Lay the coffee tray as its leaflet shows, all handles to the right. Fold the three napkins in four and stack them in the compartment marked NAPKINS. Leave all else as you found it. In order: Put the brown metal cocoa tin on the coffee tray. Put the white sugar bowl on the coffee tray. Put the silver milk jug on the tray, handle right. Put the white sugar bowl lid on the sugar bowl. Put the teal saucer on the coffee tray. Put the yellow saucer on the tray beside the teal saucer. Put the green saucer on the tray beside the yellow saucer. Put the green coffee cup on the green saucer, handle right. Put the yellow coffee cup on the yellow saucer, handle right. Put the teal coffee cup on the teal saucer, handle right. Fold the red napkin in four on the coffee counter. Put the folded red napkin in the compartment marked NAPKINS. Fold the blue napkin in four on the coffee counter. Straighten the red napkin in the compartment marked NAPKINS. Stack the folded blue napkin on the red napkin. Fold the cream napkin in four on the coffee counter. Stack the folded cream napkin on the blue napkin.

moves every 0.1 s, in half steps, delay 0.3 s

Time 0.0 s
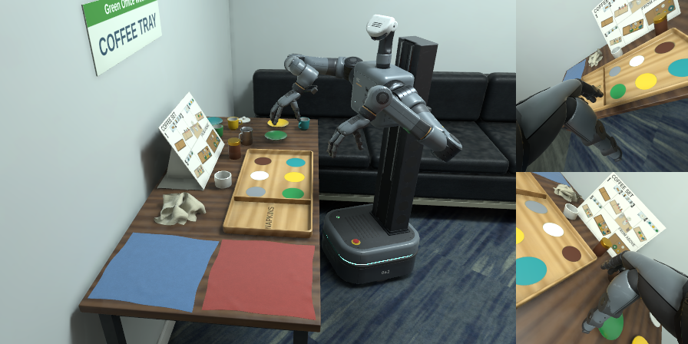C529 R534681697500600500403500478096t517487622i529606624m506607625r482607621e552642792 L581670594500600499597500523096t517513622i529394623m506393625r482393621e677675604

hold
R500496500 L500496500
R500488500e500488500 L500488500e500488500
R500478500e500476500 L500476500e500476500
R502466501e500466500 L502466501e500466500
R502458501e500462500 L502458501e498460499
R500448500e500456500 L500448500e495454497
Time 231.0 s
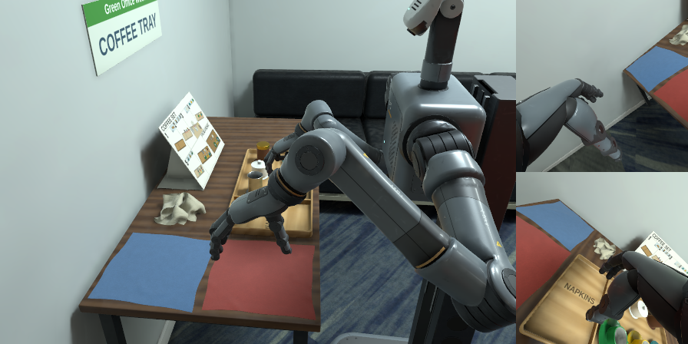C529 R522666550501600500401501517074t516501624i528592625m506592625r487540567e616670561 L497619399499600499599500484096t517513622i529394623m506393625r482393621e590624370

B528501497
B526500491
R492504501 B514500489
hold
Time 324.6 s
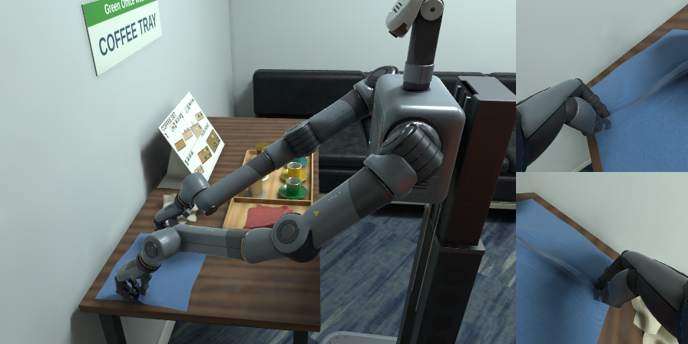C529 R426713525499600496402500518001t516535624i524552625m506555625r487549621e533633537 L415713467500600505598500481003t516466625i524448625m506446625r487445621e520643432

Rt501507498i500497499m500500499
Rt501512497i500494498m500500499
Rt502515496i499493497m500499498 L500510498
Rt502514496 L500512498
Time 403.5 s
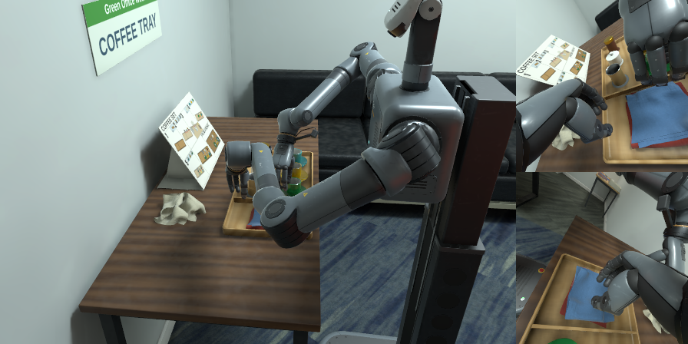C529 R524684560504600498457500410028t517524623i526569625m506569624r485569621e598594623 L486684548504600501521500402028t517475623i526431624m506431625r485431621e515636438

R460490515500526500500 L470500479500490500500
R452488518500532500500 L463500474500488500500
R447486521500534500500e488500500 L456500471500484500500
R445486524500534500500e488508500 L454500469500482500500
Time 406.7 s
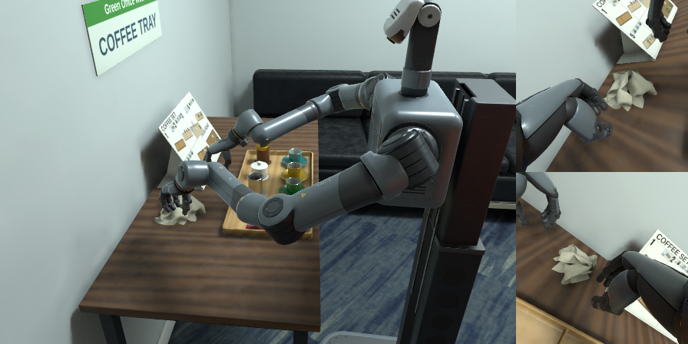C529 R463683583490599497401491514028t517524623i526569625m506569624r485569621e576628615 L436689532497600509573509432028t517475623i526431624m506431625r485431621e514637443

Re499522506 Le493526493
Re499520506 Le493526493
Re499520506 Le493526495
Re499522504 L502500500e493526495
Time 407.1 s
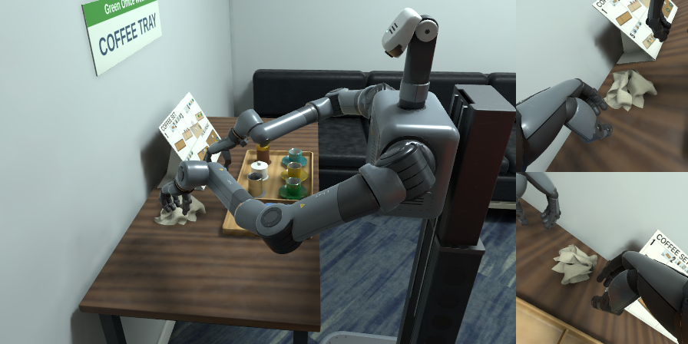C529 R464683583491599497401491514028t517524623i526569625m506569624r485569621e576633616 L436689532496600509573509432028t517475623i526431624m506431625r485431621e512642441

R500500500e499520504 Le493522497
R500500500e498518502 Le495520497
Re498516502 Le496516499
Re498512502 Le496514499
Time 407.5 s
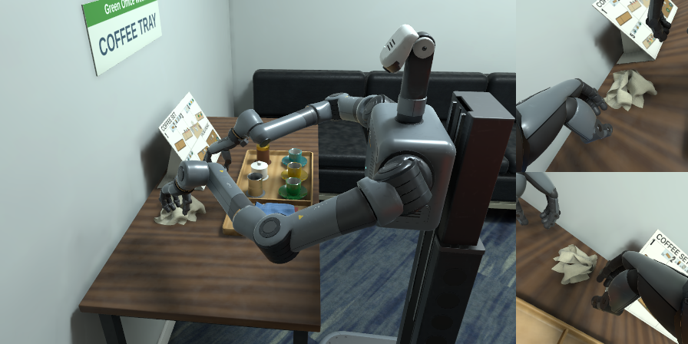C529 R464683583491599497401491514028t517524623i526569625m506569624r485569621e576637618 L436689532496600509573509432028t517475623i526431624m506431625r485431621e511648440

L500500500
Re500506500 L500502500e498506500
hold
hold
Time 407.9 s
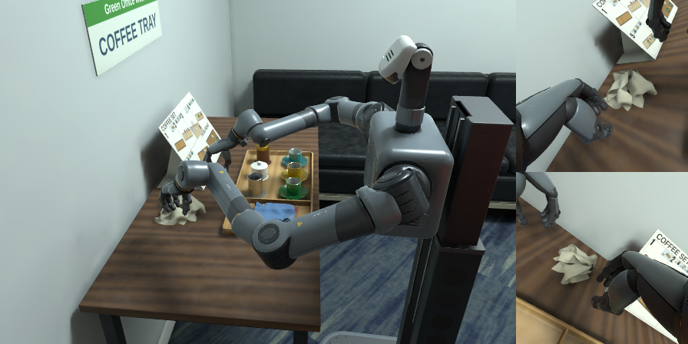C529 R464683584491600497401491514028t517524623i526569625m506569624r485569621e576641618 L436689532496600509573509432028t517475623i526431624m506431625r485431621e510652439

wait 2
L502500500
hold
Re500506500 Le498506500
Re498510502 Le496512501
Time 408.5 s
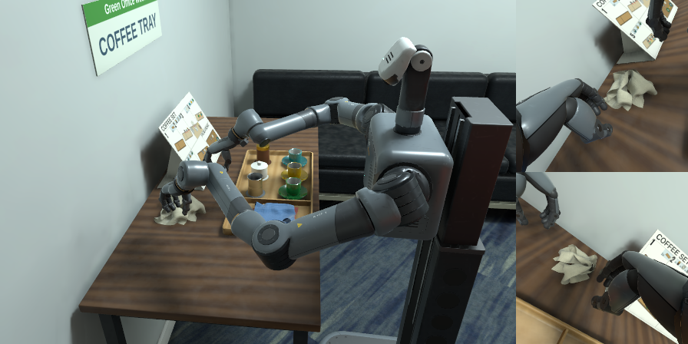C529 R463682583491599497401491514028t517524623i526569625m506569624r485569621e576641618 L436689532497600509573509432028t517475623i526431624m506431625r485431621e509653439

R500498500e498514502 L500498500e496514499
Re498516502 Le494516499
Re498518502 Le494518501
Re496520503 Le494520501
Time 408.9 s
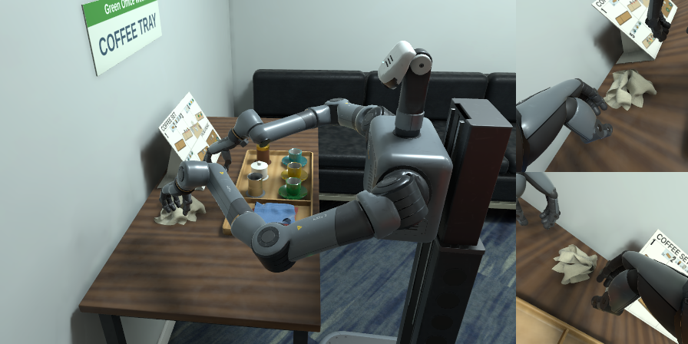C529 R463683583491599496401491514028t517524623i526569625m506569624r485569621e576643618 L436689532497600509573509432028t517475623i526431624m506431625r485431621e509654439

Re496522501 Le494522501
Re496524501 Le494522501
Re496524501 Le494520501
Re496524501 Le494520503
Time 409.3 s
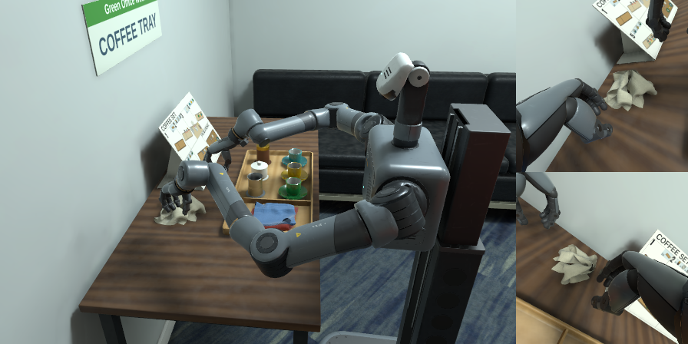C529 R464683583491599497401491514028t517524623i526569625m506569624r485569621e575647619 L436689532497600509573509432028t517475623i526431624m506431625r485431621e508658439

Re496522501 Le494520503
Re494522501 Le494520503
Re494526499 Le494522503
R500500500e494526499 L500500500e494520503
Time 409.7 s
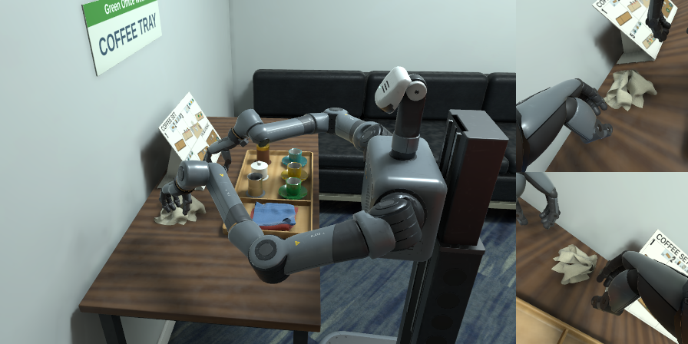C529 R463682583490599497401491514028t517524623i526569625m506569624r485569621e574652619 L436689532497599509573509432028t517475623i526431624m506431625r485431621e507663439

Re496520499 Le496516503
R500500500e496514499 Le498510502
Re498510498 Le498508502
hold
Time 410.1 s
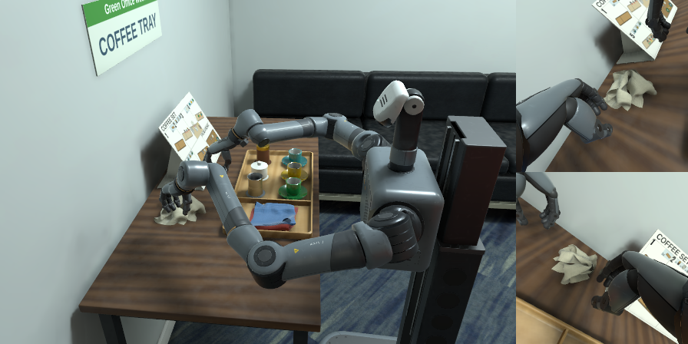C529 R463683583490599496401491514028t517524623i526569625m506569624r485569621e573657619 L436689532497600509573509432028t517475623i526431624m506431625r485431621e506668440

hold
hold
hold
L496504511498494498500t500504500i500496500m500496500r500496500
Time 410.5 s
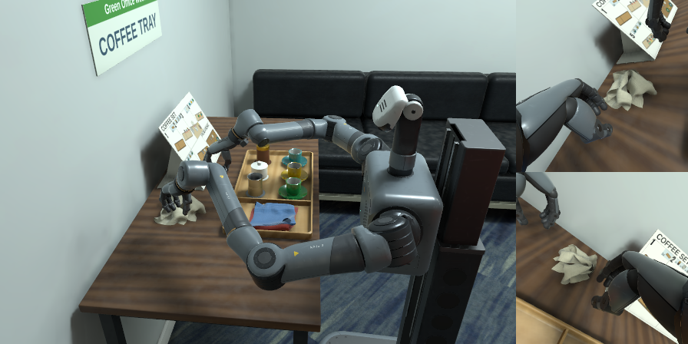C529 R463683583491599497401491514028t517524623i526569625m506569624r485569621e573660619 L436689532497600509573509432028t517475623i526431624m506431625r485431621e505670440

L490506522498488498500
L486508535496482499500
L483510542495478497500
L480508546495476497500
L480510546495476497500
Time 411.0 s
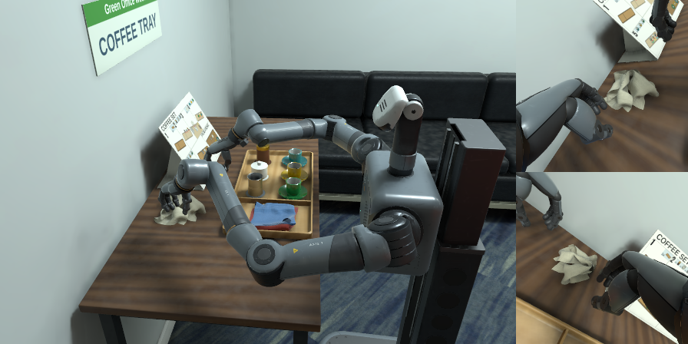C529 R463683583491599497401491514028t517524623i526569625m506569624r485569621e573660619 L435689534497600508576508435034t517478623i526428625m506428625r485428621e505669444

L482514546495474497500
L483518542495476497500
L486524535496484499500
L488530526
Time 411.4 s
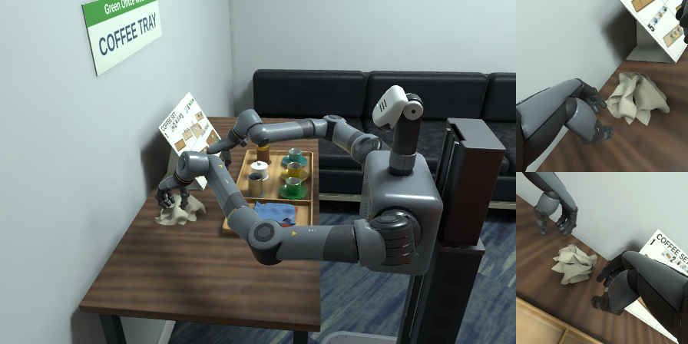C529 R463683583491599497401491514028t517524623i526569625m506569624r485569621e573660619 L431692544500600504586503449036t517479623i526427625m506427625r485427621e506664459

L493530515
L495524509
L499514504
hold
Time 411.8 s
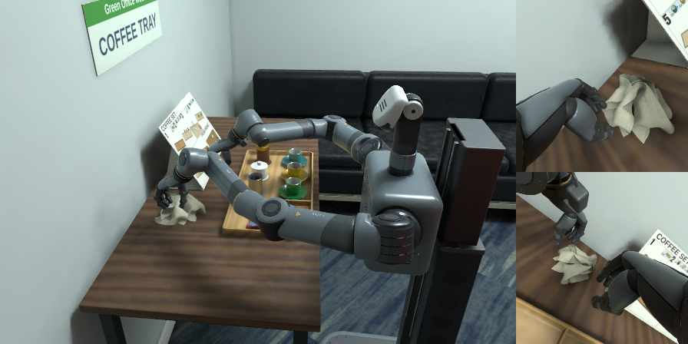C529 R464683584491599497401491514028t517524623i526569625m506569624r485569621e573660619 L428697552502600501592499460036t517479623i526427625m506427625r485427621e511660475

L500500500
hold
hold
L504506501t500497500i500502500m500503500r500503500
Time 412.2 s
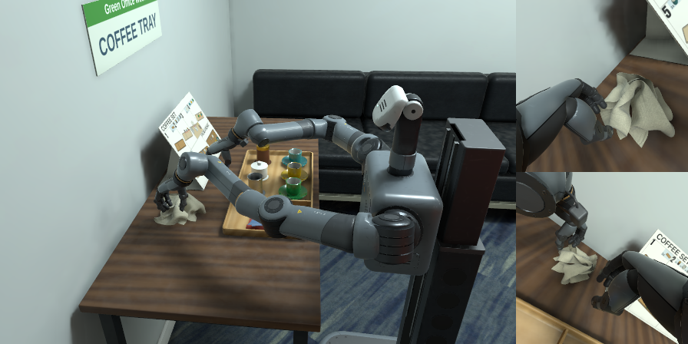C529 R463683583491599497401491514028t517524623i526569625m506569624r485569621e573660619 L427701553501600501592500460036t517479623i526427625m506427625r485427621e513660478

L506514501t500495500i500504500m500505500r500505500
L506516499i500504500m500505500r500505500
L504516499500502500500t500496500i500504500m500504500r500504500
L502518500t500499500i500501500m500501500
L502516500t500495499i500503499m500502499
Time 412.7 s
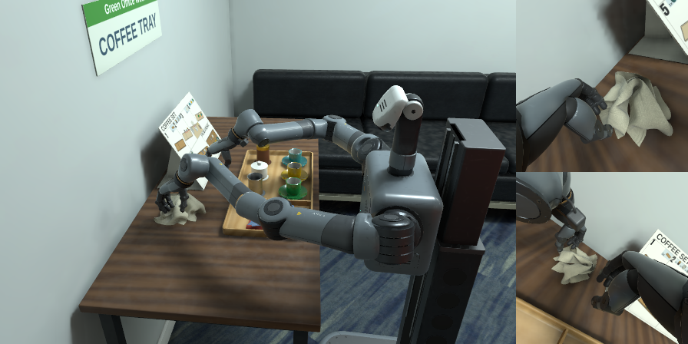C529 R463683583491599497401491514028t517524623i526569625m506569624r485569621e573660619 L428702553501600501592500460029t517476623i526429625m506431625r485430621e513661477

L502516500t500501500i500501500m500501500r500502500
L500518498t500497500i500502500m500502500r500505500
L500518498t501494499i500503500m500502500
L500516500t500501500i500499500m500501500r500499500
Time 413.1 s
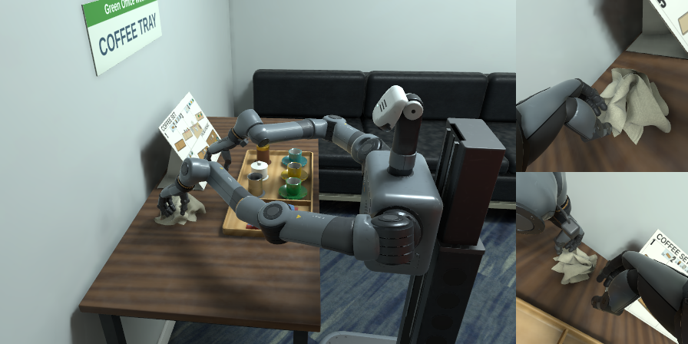C529 R463683583491599497401491514028t517524623i526569625m506569624r485569621e573660619 L429706553501600502591500459022t517472623i525433624m506434624r486433621e512664476

L500516502i500499500m500499500r500496500
L500516502t499504501
hold
L500502498m500499500
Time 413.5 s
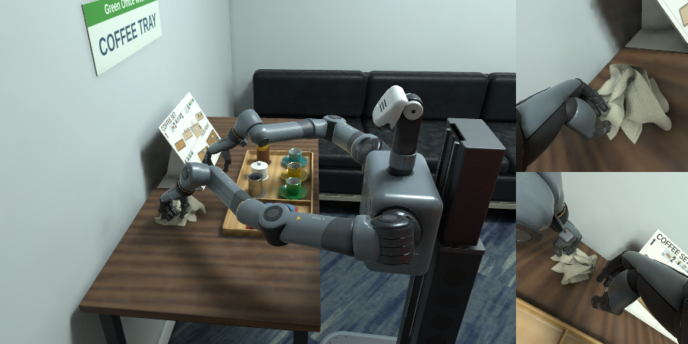C529 R463683583491599497401491514028t517524623i526569625m506569624r485569621e573660619 L429710553501600501591500459019t517470623i525434624m506435624r486436621e513665476

hold
hold
hold
L500504500
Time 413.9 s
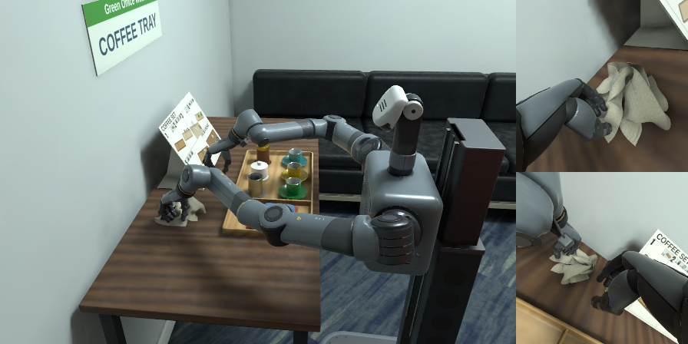C529 R463683583491599497401491514028t517524623i526569625m506569624r485569621e573660619 L429712553501600501591500459023t517473624i525433624m506434625r486433621e513666477

L500506500
L502506500
L500506500
L500508500
L500506500
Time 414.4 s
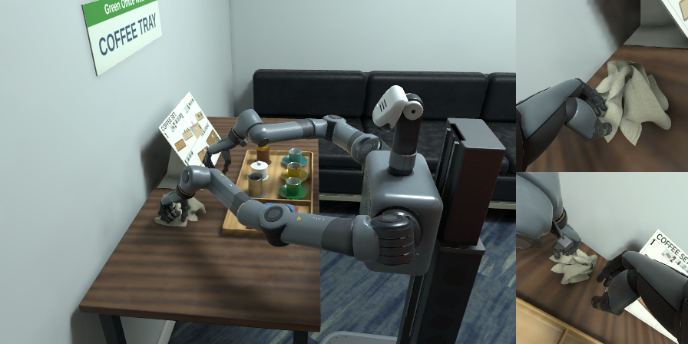C529 R463683583491599497401491514028t517524623i526569625m506569624r485569621e573660619 L429712553501600501591500459023t517473624i525433624m506433625r486433621e513666477

L500506500
L500508500
hold
hold
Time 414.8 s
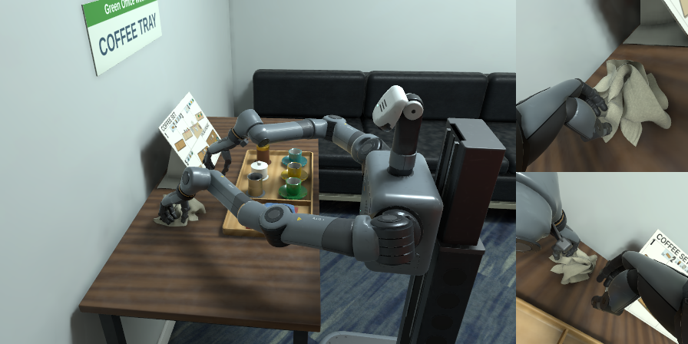C529 R464683583491599497401491514028t517524623i526569625m506569624r485569621e573660619 L429714553501600502591500459023t517473624i525433624m506434624r486433621e514667477

hold
Lt501500500
hold
Lm500500501
Lt501499500
hold
Lm500499501
L502508500
Lt500497500i500501500m500502500r500503500
Lt500495500i500503500m500505500r500505500
Lr500505500
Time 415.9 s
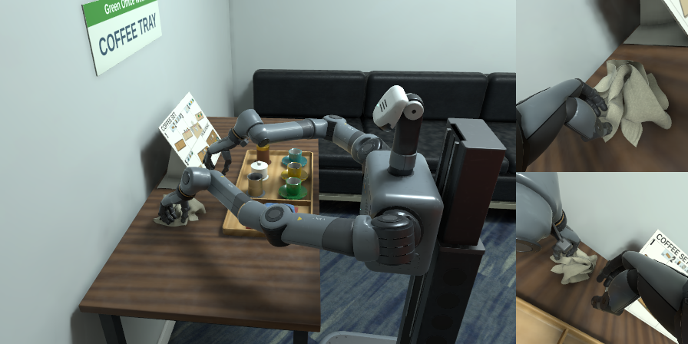C529 R464683583490599497401491514028t517524623i526569625m506569624r485569621e573660619 L429714553500600501591500459023t517473624i525433624m506434624r486433621e514667477

Lt500495500i500504500m500505500r500505500
Lt500495500i500504500m500505500r500505500
Lt500494500m500505500r500505500
L498510500t500494499i500504500m500505500r501506500
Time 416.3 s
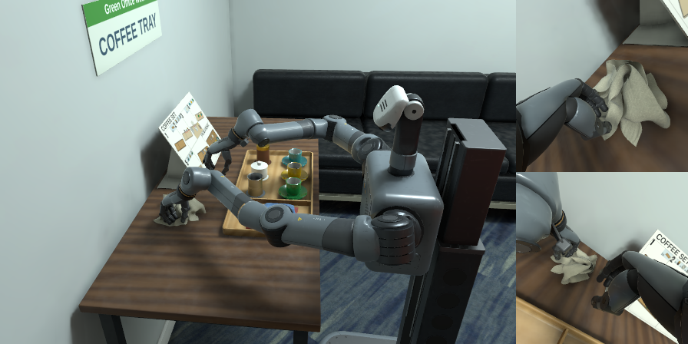C529 R464682583490599497401491514028t517524623i526569625m506569624r485569621e573660619 L429714553501600501591500459017t517470624i525435624m506438624r486438621e514667477

Lt500493499i500504500m500505500r501506500
Lt500493499i500504500m500505500r501506500
L498508500i500504500m500505500r501506500
Lt501494500i500504500m500505500r500505500
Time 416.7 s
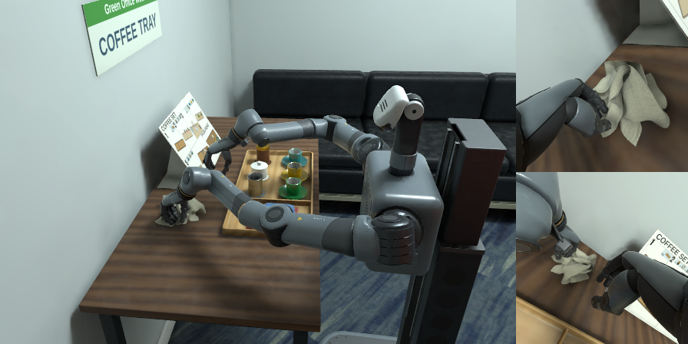C529 R464682583490599497401491514028t517524623i526569625m506569624r485569621e573660619 L429714553501600501591500459009t516467624i525440624m506444625r487444621e514667477

Lt501494500i500505500m500505500
Lt501493500i500505500m500500499
Lt500497499i499506500m500500499
Li499507498
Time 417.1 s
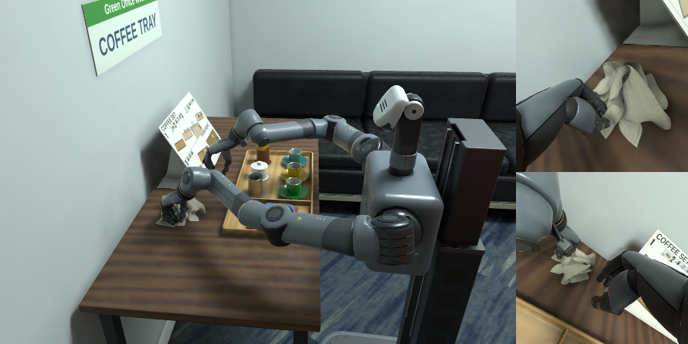C529 R464683583490599497401491514028t517524623i526569625m506569624r485569621e573660619 L429714553501600502591500459000t516463624i524444625m506449625r487451622e514667477

L500510498t501491497i500504498m500503499
Lt501486497i500505498m500504499
Lt502483495i499506497m500505498
hold
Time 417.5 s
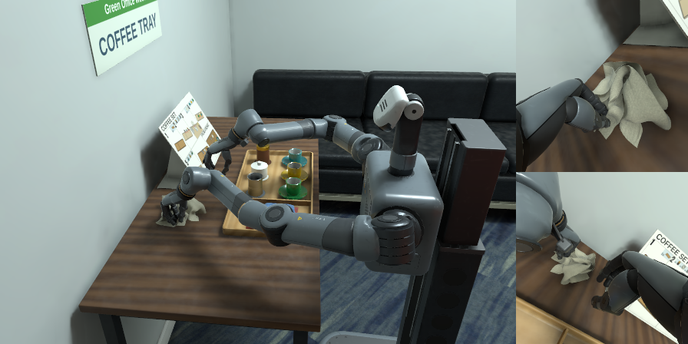C529 R464682583490599497401491514028t517524623i526569625m506569624r485569621e573660619 L429713553501600502591500459000t516463625i524447625m506448625r487452621e514667477

hold
hold
hold
hold
hold
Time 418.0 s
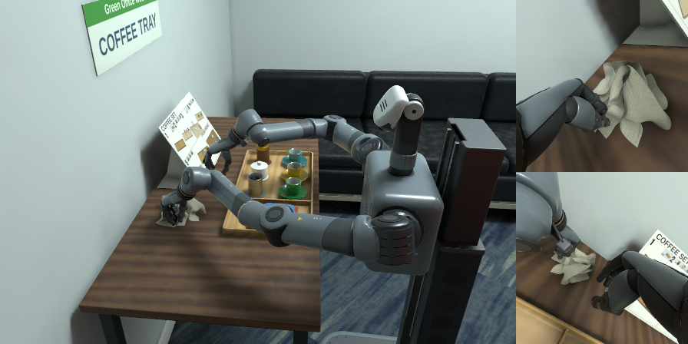C529 R464682583490599497401491514028t517524623i526569625m506569624r485569621e573660619 L429713553501600502591500459000t516461625i524445625m506448625r487452621e514667477

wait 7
L500508498
hold
hold
L501494494
L502484489500498500500
L502474486
L504470485
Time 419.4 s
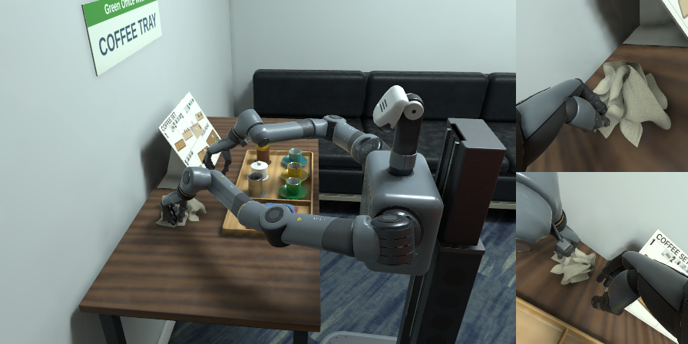C529 R464683583490599497401491514028t517524623i526569625m506569624r485569621e573660619 L429713553501600501591500459000t516461625i524445625m506447625r487452621e514667477

L505470481
L506474477
L505480473
L507486468
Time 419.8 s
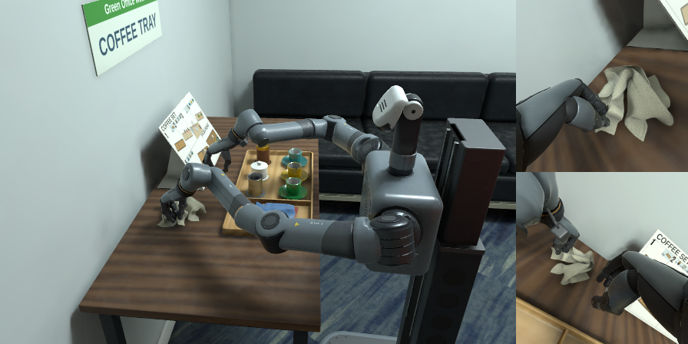C529 R463683583491599497401491514028t517524623i526569625m506569624r485569621e573660619 L429708550500600502592500460000t516461625i524446625m506447625r487452621e511668471

L508490466
L506490466
L506492466
L506492466
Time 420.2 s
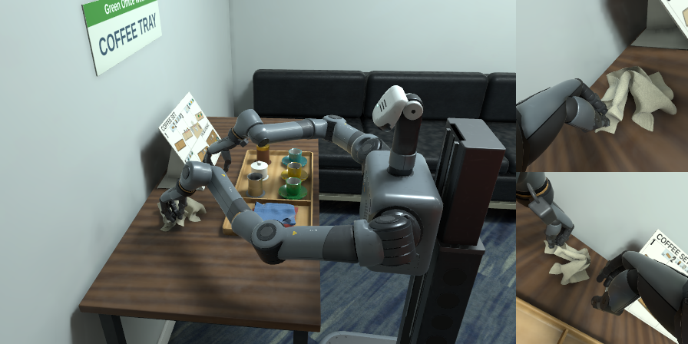C529 R463683583491599497401491514028t517524623i526569625m506569624r485569621e573660619 L431704543500600502592501460000t516461625i524446625m506447625r487453621e508669463

L505494469
L506494475
L504498487
L501498496
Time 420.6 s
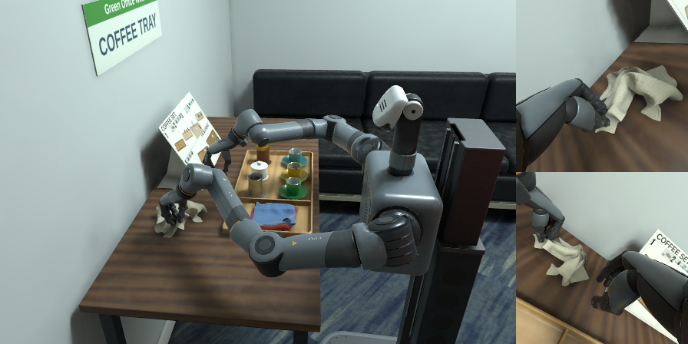C529 R463683583491599497401491514028t517524623i526569625m506569624r485569621e573660619 L432702536500600502592501460000t516461625i524446625m506447625r487453621e507672454

hold
L500500500
hold
hold
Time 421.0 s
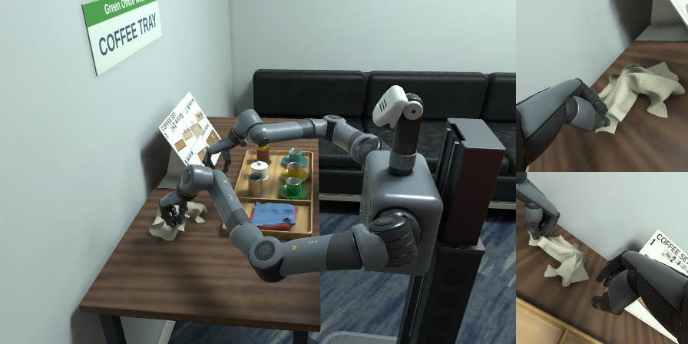C529 R463683583491599497401491514028t517524623i526569625m506569624r485569621e573660619 L433701533500600502592500460000t516461625i524446625m506447625r487453621e507673451

L502500489500498500500
L504502477
L502502467500496500500
L504500465e498504466
L504502467500496498500
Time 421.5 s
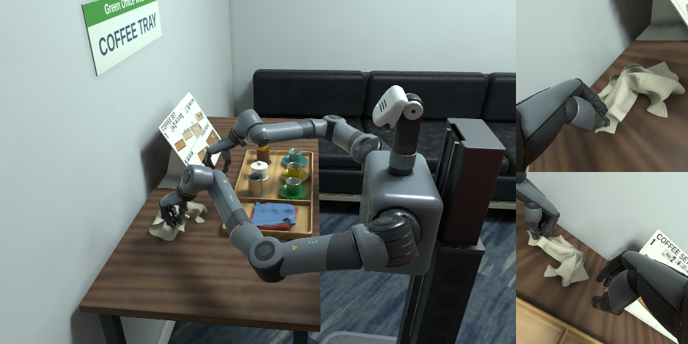C529 R463683584491599497401491514028t517524623i526569625m506569624r485569621e573660619 L433701533500600502592500460000t516461625i524446625m506447625r487453621e507673450

L504502467
L504500467500498500500
L504502467500496500500
L504502467
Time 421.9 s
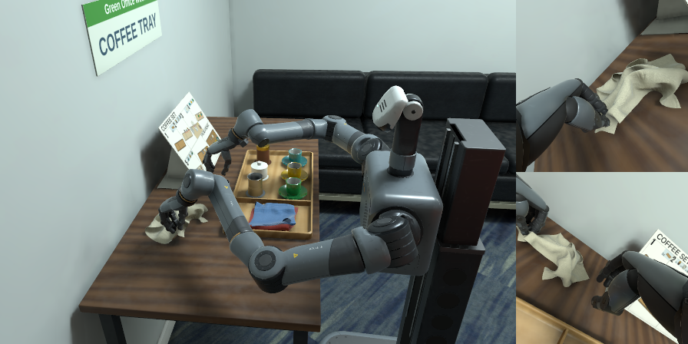C529 R463683583491599497401491514028t517524623i526569625m506569624r485569621e573660619 L434702525501600502593500463000t516461625i524446625m506447625r487453621e507675443

L504502465500496498500
L504502467
L504502467500496500500
L506502466
